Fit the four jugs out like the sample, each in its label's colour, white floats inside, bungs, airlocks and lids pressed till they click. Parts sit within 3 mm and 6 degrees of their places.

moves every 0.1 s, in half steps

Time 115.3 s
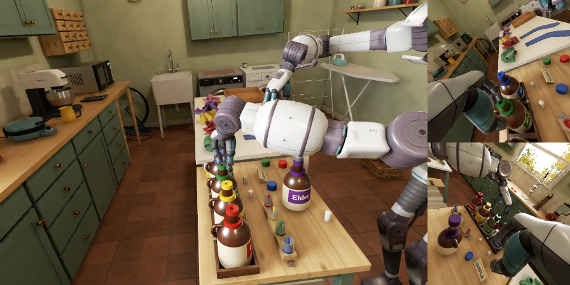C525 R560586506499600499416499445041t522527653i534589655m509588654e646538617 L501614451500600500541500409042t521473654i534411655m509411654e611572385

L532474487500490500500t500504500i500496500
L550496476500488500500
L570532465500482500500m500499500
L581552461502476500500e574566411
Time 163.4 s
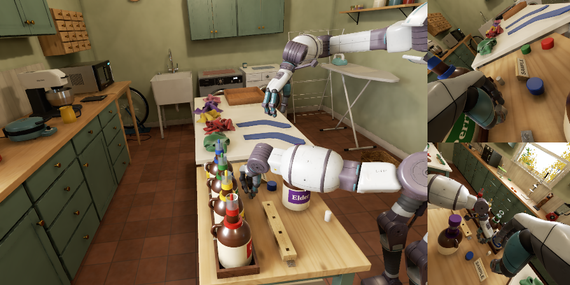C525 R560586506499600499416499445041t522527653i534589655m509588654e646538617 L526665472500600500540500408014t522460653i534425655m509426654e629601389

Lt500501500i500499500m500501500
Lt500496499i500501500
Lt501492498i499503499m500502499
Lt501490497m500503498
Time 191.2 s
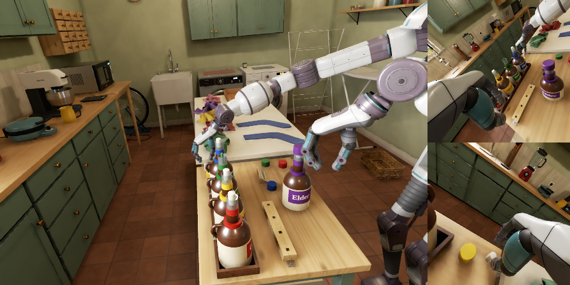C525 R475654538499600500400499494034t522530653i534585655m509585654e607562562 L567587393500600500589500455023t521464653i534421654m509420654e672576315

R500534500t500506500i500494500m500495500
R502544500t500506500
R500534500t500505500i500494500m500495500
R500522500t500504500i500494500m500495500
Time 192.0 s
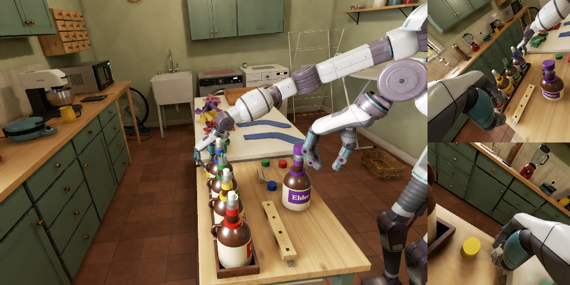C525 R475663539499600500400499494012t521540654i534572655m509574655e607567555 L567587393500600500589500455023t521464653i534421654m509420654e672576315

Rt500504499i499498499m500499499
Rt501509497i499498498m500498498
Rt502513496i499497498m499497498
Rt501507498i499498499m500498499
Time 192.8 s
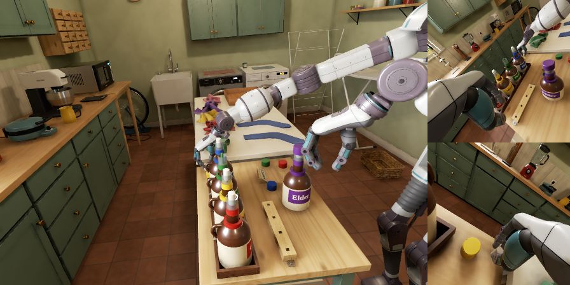C525 R475663538499600500400499494011t522542653i534572655m509575654e607567555 L567587393500600500589500455023t521464653i534421654m509420654e672576315

R499452494t500503499
R494420485m500497499
R495410468i500498499e493446532
R491404451m500498499
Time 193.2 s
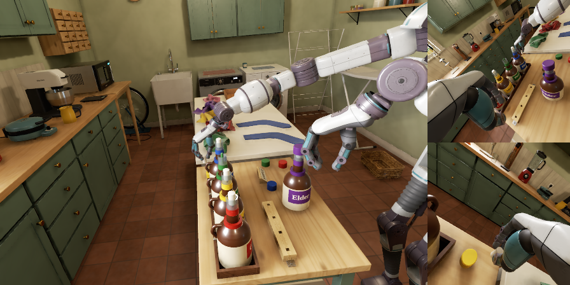C525 R474647534498600500400498494011t522541653i534571654m509575654e606560563 L567587393500600500589500455023t521464653i534421654m509420654e672576315

R490406439
R494414431
R496414427
R497416425e485454487
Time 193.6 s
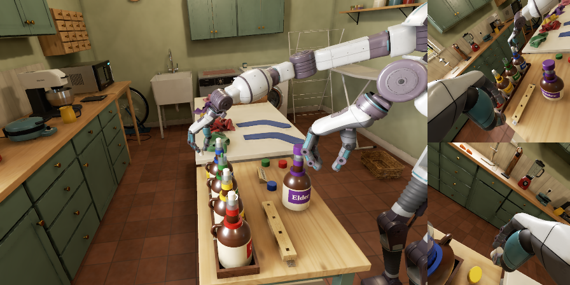C525 R472629520499600499400499494011t522541653i534571654m509575654e604551563 L567587393500600500589500455023t521464653i534421654m509420654e672576315

R502420421e484454483
R506424419e486458485
R511428415e486464483
R517432414e488466482
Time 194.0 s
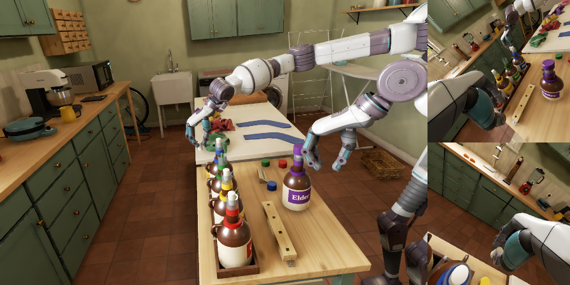C525 R474614503499600499400499494011t522541653i534571654m509575654e601542560 L567588393501600500589500455023t521464653i534421654m509420654e672577315

R519428414e488464482
R525432414e490466482
R533442412e489470480
R537440411e492470481
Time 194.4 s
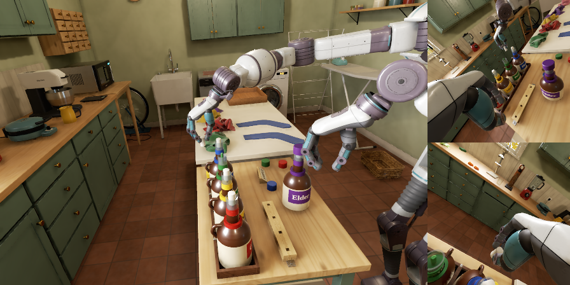C525 R479600485499600499400499494011t522541653i534571654m509575654e599535557 L567587393500600500589500455023t521464653i534421654m509420654e672577315

R543444412e492470481
R552456414e492476483
R556462415e493478485
R558474421t501505499e494486485
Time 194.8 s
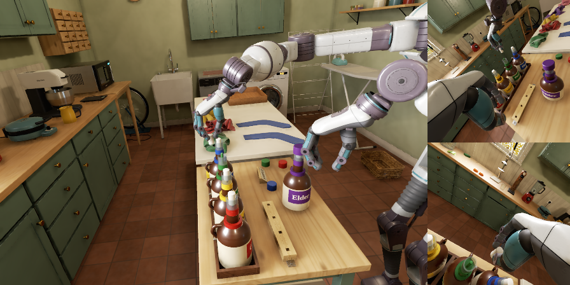C525 R490592468499600499400499494011t522541653i534571654m509575654e597530554 L567587393500600500589500455023t521464653i534421654m509420654e672576315

R556492432e495494487
R545510453e498504490
R529524473e499510494
R512522491
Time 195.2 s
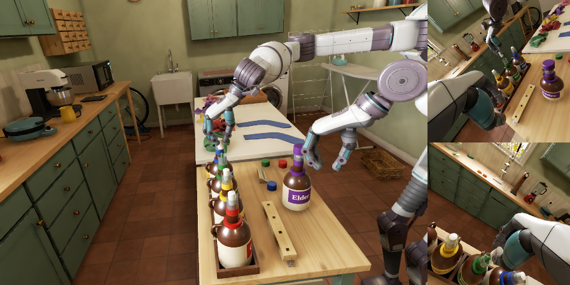C525 R498594459499600499400499494011t522542653i534572654m509575654e597530552 L567587393500600500589500455023t521464653i534421654m509420654e672576315

R503516497
R500506500
R500502500
hold
hold
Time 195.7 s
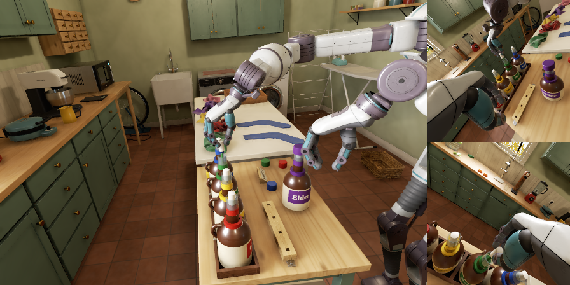C525 R498595459499600499400499494011t522542653i534572654m509575654e597531552 L567587393500600500589500455023t521464653i534421654m509420654e672576315

hold
R498508500502500501500
R498516500505500503500
R500526498
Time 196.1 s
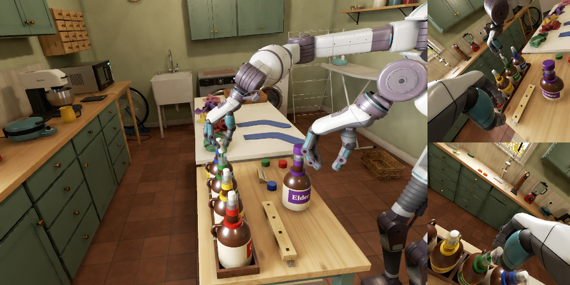C525 R498597459498600501400498494011t522542653i534572654m509575654e597532551 L567587393500600500589500455023t521464653i534421654m509420654e672576315

R500528498
R502530500
R500528500
R500524500
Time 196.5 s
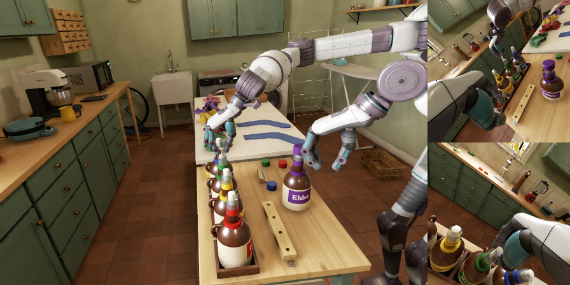C525 R498603459498600501400498494011t522542653i534572654m509575654e597535550 L567587393500600500589500455023t521464653i534421654m509420654e672576315

R500518500
R500514500
R500508500e499496496
hold
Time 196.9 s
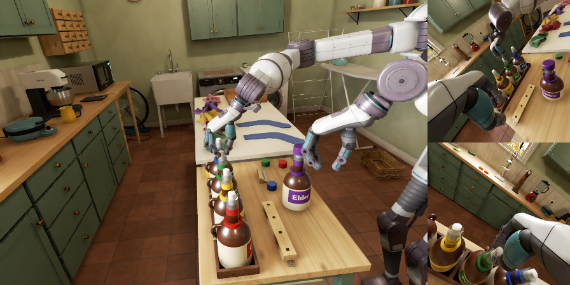C525 R498605459498600501400498494011t522542653i534571654m509575654e597536550 L567587393500600500589500455023t521464653i534421654m509420654e672576315

R500502500
hold
hold
hold
R500504500t500502500i500499500m500498500
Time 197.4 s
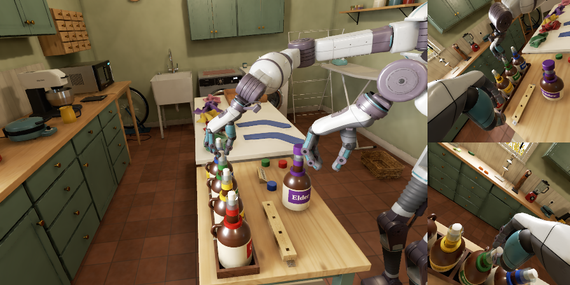C525 R498606459498600501400498494011t522542653i534571654m509575654e597536550 L567587393500600500589500455023t521464653i534421654m509420654e672576315

Rt500501500i500501500m500499500
R500506502t500499500m500501500
hold
Rt500499499i500502500m500502499
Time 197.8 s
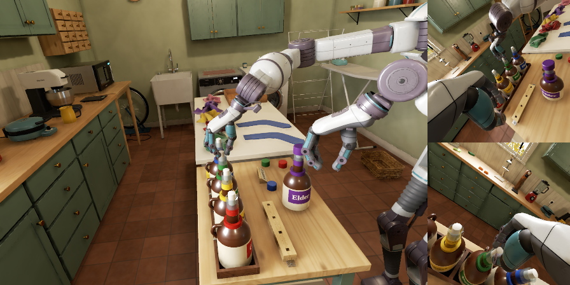C525 R498606459498600501400498494014t522540653i534572654m509576654e597536550 L567587393500600500589500455023t521464653i534421654m509420654e672576315

Rt500499500i500502500m500502500
Rt500495500i500507501m500506500
R500502500t500491500i500515501m500509500
R499486504t500488500i501521501m500511500
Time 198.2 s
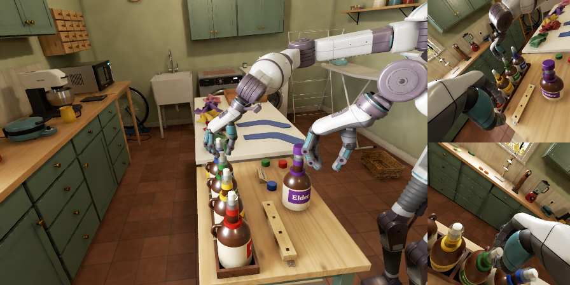C525 R498606459498600501400498494028t522534653i534581654m509583654e597536550 L567587393500600500589500455023t521464653i534421654m509420654e672576315

R496466511t500488500i500521500m500511500
R487450534t500488500i499512500m500511500
R483452561t500491500m500508500
R476460590e515476554
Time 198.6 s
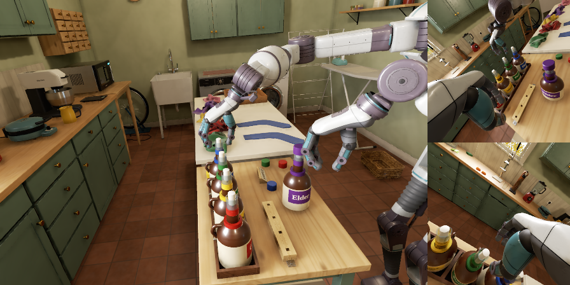C525 R495597467498600501400498494055t521521653i533597654m509596654e598533555 L567587393500600500589500455023t521464653i534421654m509420654e672576315

R472468603e518478560
R468484610e520488559
R468498610e521500555
R469516608500500498500e521510548
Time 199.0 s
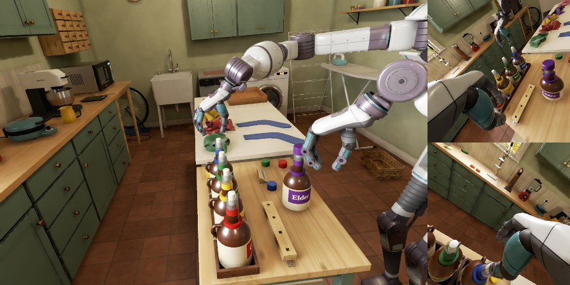C525 R489594489498600501400498494057t521519653i533597654m509596654e602530566 L567588393500600500589500455023t521464653i534421654m509420654e672577315

R471530605e522516542
R473554597e520526534
R475570588498502500500e516534527
R480588572e512540516
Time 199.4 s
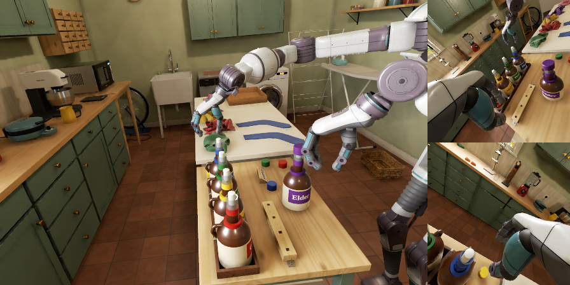C525 R484606508499600500400499494057t521519653i533597654m509596654e606535573 L567588393500600500589500455023t521464653i534421654m509420654e672576315

R481592562e510542508
R487602550e508548498
R491608539498500500500e506552490
R492612528e502554483
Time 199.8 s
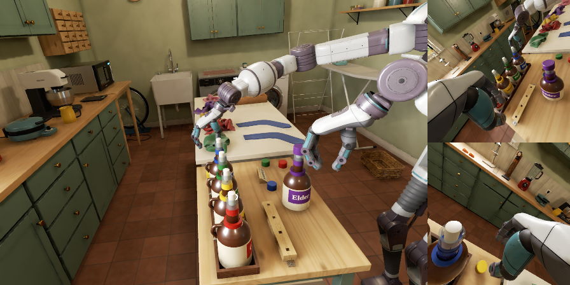C525 R482626518499600499400499494057t521519653i533597654m509596654e607544573 L567587393500600500589500455023t521464653i534421654m509420654e672576315

R493612522e500556475
R495614515e499558469
R496606509e501554467
R499586506e499544469
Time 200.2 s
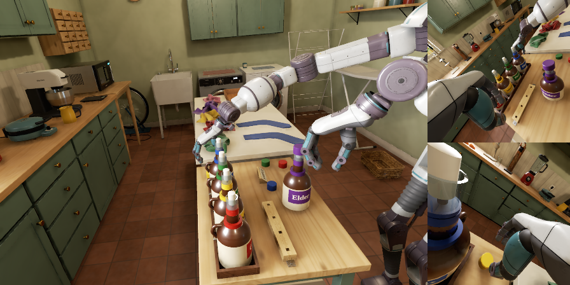C525 R481648521499600499400499494057t521519653i533597654m509596654e607555567 L567587393500600500589500455023t521464653i534421654m509420654e672576315

R502564501
R500532500
R501520498
hold
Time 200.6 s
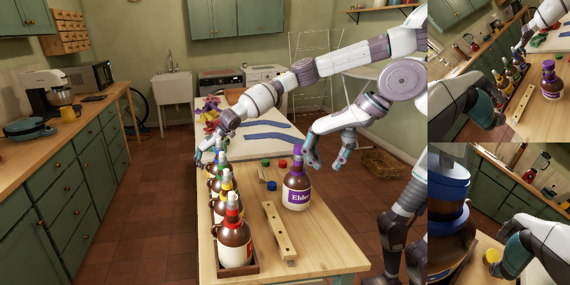C525 R481655521499600499400499494057t521519653i533597654m509596654e607560563 L567587393500600500589500455023t521464653i534421654m509420654e672576315

R498504500
hold
hold
hold
hold
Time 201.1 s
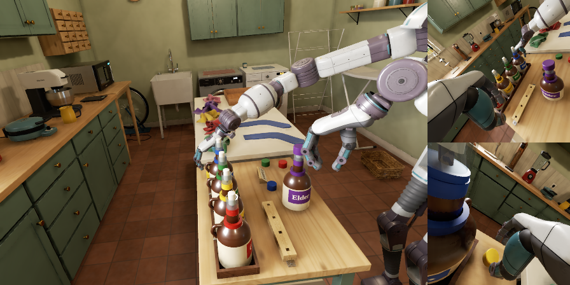C525 R481656521499600499400499495057t521519653i533597654m509596654e607561563 L567587393500600500589500455023t521464653i534421654m509420654e672576315

R500518502t500504500i500497500m500497500
R500538502t500506500i500495500m500496500
R502550500
R500542498t500504500i500496500m500496500
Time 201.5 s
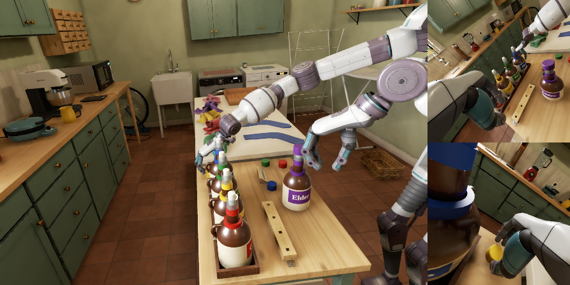C525 R481663522499600499400499494047t522525653i533592654m509593654e607564560 L567588393500600500589500455023t521464653i534421654m509420654e672576315

R498528499t500503500i500496500m500496500
R500518500t500503500i500496500m500496500
R502510500t500503500i500496500m500496500
R500504500t500503500i500496500m500496500
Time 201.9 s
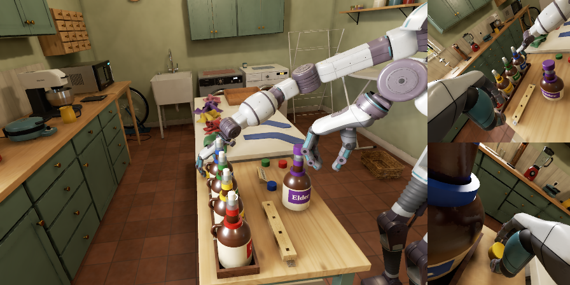C525 R481666522499600500400499495040t522527653i533588654m509588654e607567557 L567587393500600500589500455023t521464653i534421654m509420654e672576315

Rt500503500i500496500m500496500
Rt500499500i500501500m500501500
Rt501511498i500496499m500496499
Rt502523495i499490498m499491497
Rt503532491i499485496m499485495
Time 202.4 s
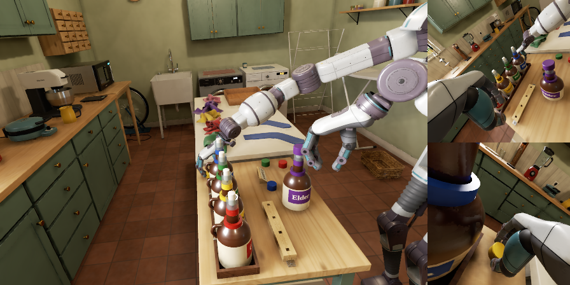C525 R481666522499600500400499495036t522530653i533586654m509586654e607567557 L567587393500600500589500455023t521464653i534421654m509420654e672576315

hold
Rt502531491i498483496m499484495
hold
hold
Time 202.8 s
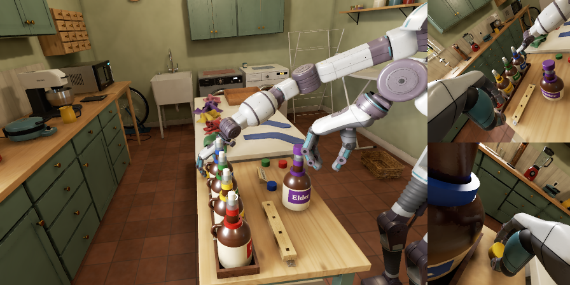C525 R480666522499600500400499495034t521530653i533585654m508585654e607567557 L567587393500600500589500455023t521464653i534421654m509420654e672576315

R500476500t503531490
R500448500e499464531
R500410498500500502500e499444548
R503394495e501440551
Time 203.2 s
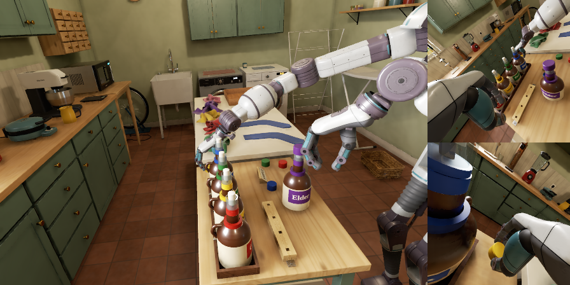C525 R480654521498600500400498494034t521531653i533585655m508585654e607561563 L567587393500600500589500455023t521464653i534421654m509420654e672576315

R506384490500500502500e501440551
R505384487502500501500e502440543
R504382481502500501500e501442533
R504384474502498501500e500444525
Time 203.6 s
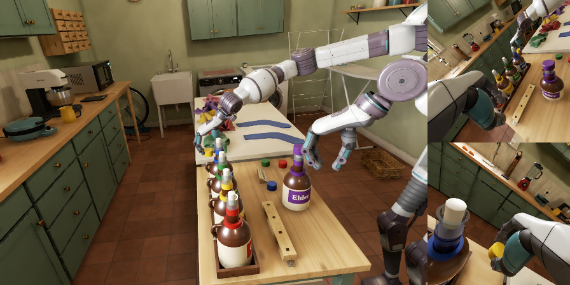C525 R481630518496600501400496495034t521531653i533585655m508586654e608549572 L567587393500600500589500455023t521464653i534421654m509420654e672576315

R507386468500500502500e498446519
R509390461502500501500e497448513
R512392452502500501500e493450506
R513396442503500503500e491452496
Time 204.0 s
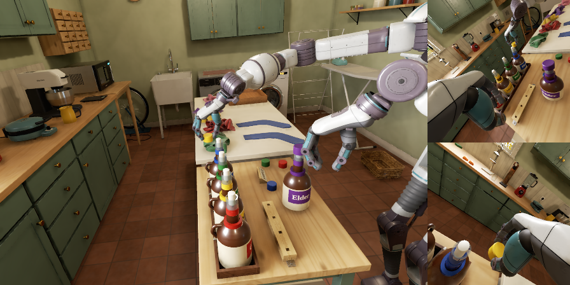C525 R484608510494600503400494494034t521531653i533585655m508586654e607538575 L567588393501600500589500455023t521464653i534421654m509420654e672577315

R515404431e489456488
R517410422503500503500e484458477
R521426411e482466467
R523436404503498503500e481470461
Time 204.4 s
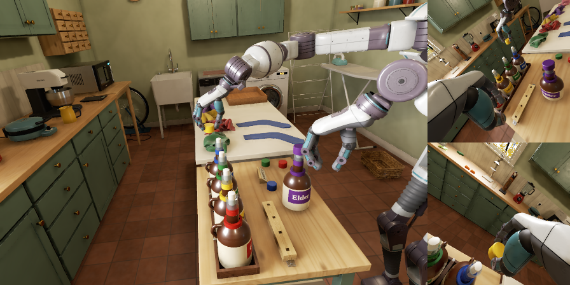C525 R487591494491600504401491494034t521531653i533585655m508586654e604530571 L567587393500600500589500455023t521464653i534421654m509420654e672576315

R523450396503500503500e477476452
R526466391503500503500e475482444
R527480385503500503500e473490436
R524484384e476492432
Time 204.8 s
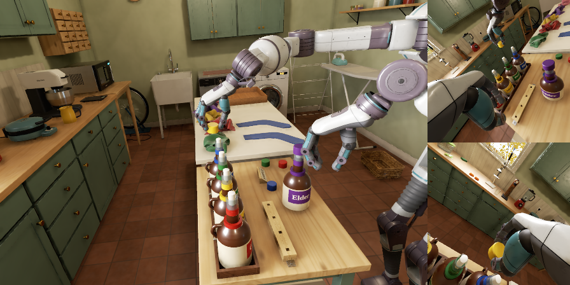C525 R492584471488599506401489494034t521531653i533585655m508586654e599526561 L567587393500600500589500455023t521464653i534421654m509420654e672577315

R527500385503500503500e477500425
R527514385e478506423
R527520387503500503500e481510418
R526530389501500504500e483514416
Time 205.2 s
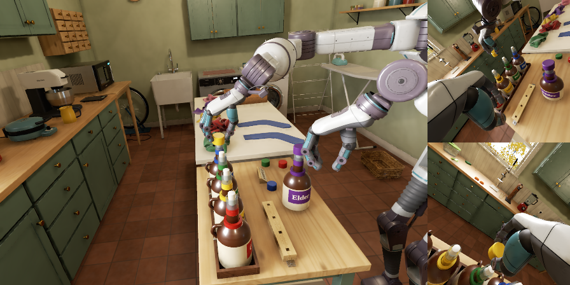C525 R497587448487599508401487494034t521531653i533585655m508586654e595527545 L567587393501600500589500455023t521464653i534421654m509420654e672577315

R526536391e487518417
R524542400501498504500e489524418
R519540422e493524432
R512532446500500502500e497518451
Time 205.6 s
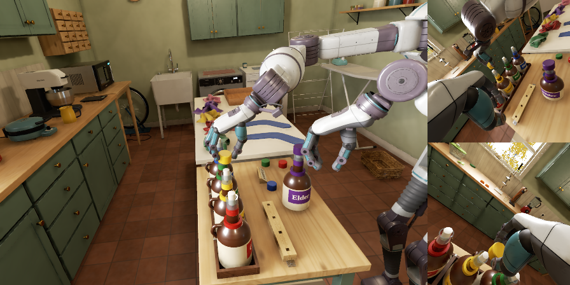C525 R501595430485599508401485493034t521531653i533585655m508586654e592531529 L567587393500600500589500455023t521464653i534421654m509420654e672576315

R506524472
R505516487
R501508498
hold
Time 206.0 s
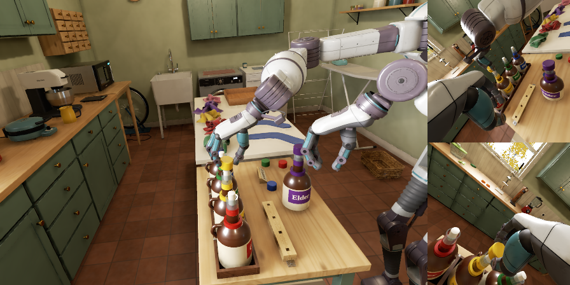C525 R502598427485599508401485493034t521531653i533585655m508586654e592533525 L567587393500600500589500455023t521464653i534421654m509420654e672576315

hold
hold
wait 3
R500510498502500501500
R500522498504500501500
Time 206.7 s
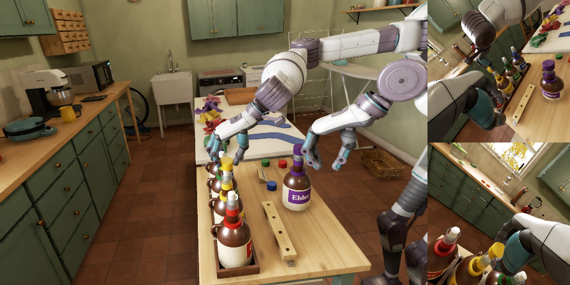C525 R502599427484598509401485493034t521531653i533585655m508586654e592533525 L567587393500600500589500455023t521464653i534421654m509420654e672576315

R501530498
R500528498
R500520500
R500514502
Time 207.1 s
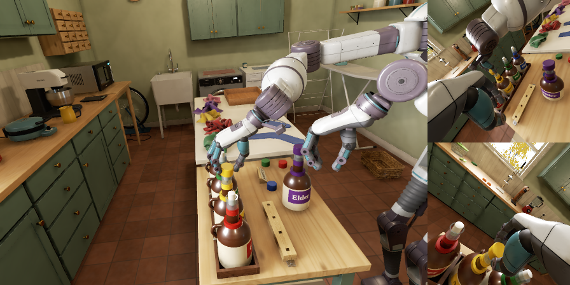C525 R502604426485598510401485493034t521531653i533585655m508586654e592537523 L567587393500600500589500455023t521464653i534421654m509420654e672576315

R497506503
R493504504498500499500
R493502504494500491500
R493504506491500486500
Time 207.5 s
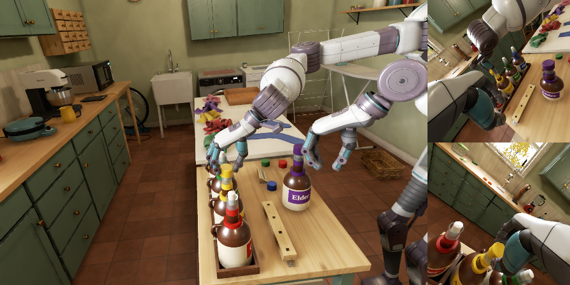C525 R501605427488599507401489493034t521531653i533585655m508586654e593538524 L567587393500600500589500455023t521464653i534421654m509420654e672576315

R493504506488500482500e499500504
R493504504487500480500
hold
R498502500497500495500
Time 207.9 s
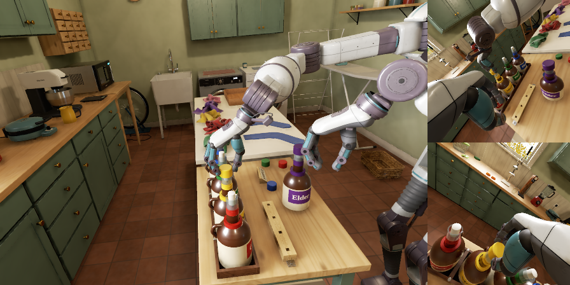C525 R500605427498600500400499494034t522531653i533585655m508586654e593538524 L567587393500600500589500455023t521464653i534421654m509420654e672576315

R500502500
hold
hold
R500514500
R500526500
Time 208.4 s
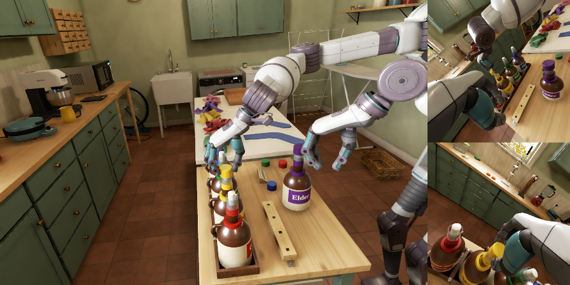C525 R500605427498600500400498494034t521531653i533585655m508585654e593538524 L567587393500600500589500455023t521464653i534421654m509420654e672576315

R500534500
R500542500
R498542500
hold
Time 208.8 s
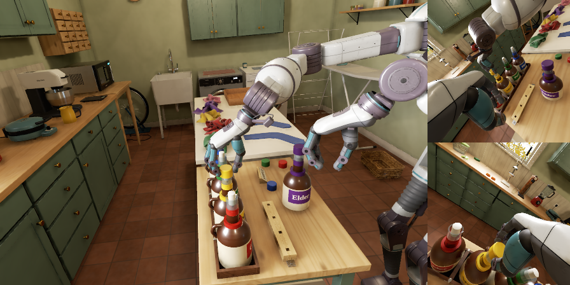C525 R500606427498600500400498494034t521530652i533585654m508585653e593539524 L568587393500600500589500455023t521464653i534421654m509420654e672576315

hold
hold
hold
R499518502
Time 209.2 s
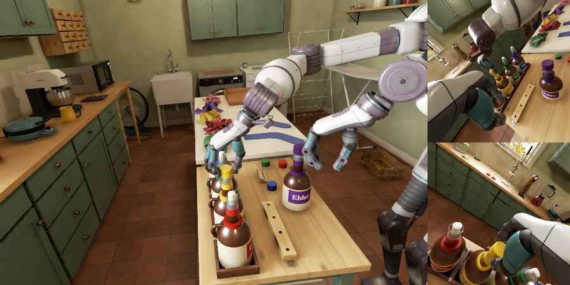C525 R500607427498600500400498494034t521530652i534585654m508585653e593540524 L568588393500600500589500455023t521464653i534421654m509420654e672577315

R498506500
R498500500
R500496500
hold
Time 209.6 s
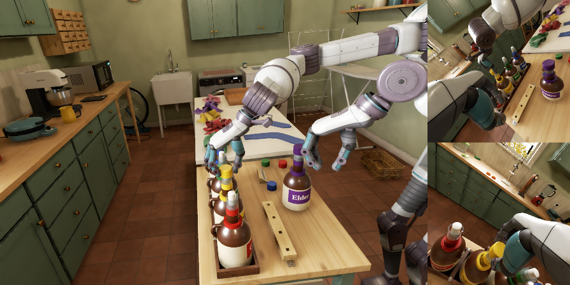C525 R500606427499600500400499494034t522530653i534585654m508585654e593540524 L567587393500600500589500455023t521464653i534421654m509420654e672577315

hold
hold
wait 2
R500500500t501516496i499492498m500493497
R500502500t500501500i500501500m500499500
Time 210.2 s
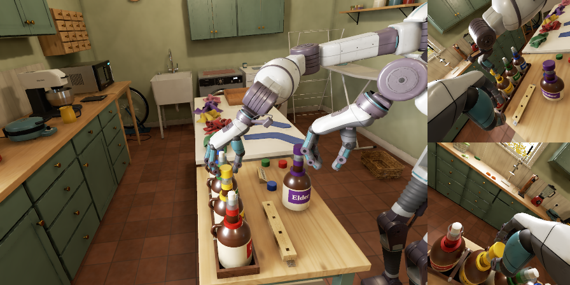C525 R500606427498600500400498494035t522530653i534585655m508585654e593539524 L567587393500600500589500455023t521464653i534421654m509420654e672576315

Rt500499500m500501500
Ri500501500
Rt500500499i500501500m500501500
R500502500i500501500m500501500
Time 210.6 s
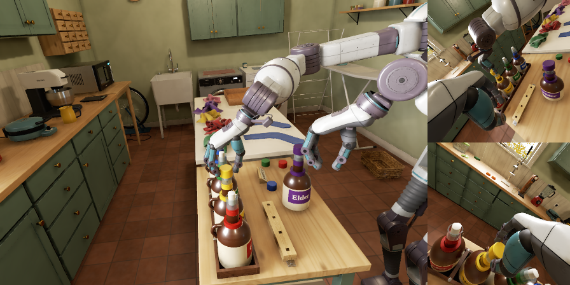C525 R500606427498600500400498494039t522527653i534587655m508587654e593539524 L567587393500600500589500455023t521464653i534421654m509420654e672576315

R500482500t500496500i500505500m500505500e498484500
R502460501t500492500i500508500m501509500e496472507
R509444510t500491501i500509500m501509500e497468521
R522452524t500495501e501476539
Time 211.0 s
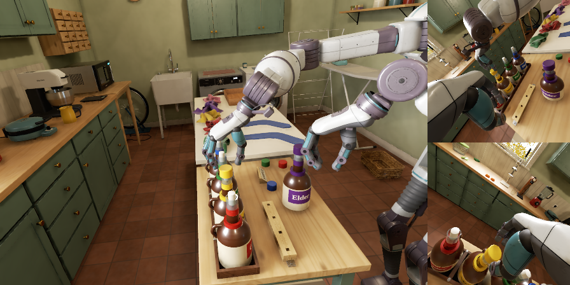C525 R502597429498600500400498494057t522519653i534596655m509596654e592534528 L567587393500600500589500455023t521464653i534421654m509420654e672576315

R537464547500498498500e506480569
R553480568500496498500e511486594
R564506584500496498500e517500609
R569522587500494498500e524508612
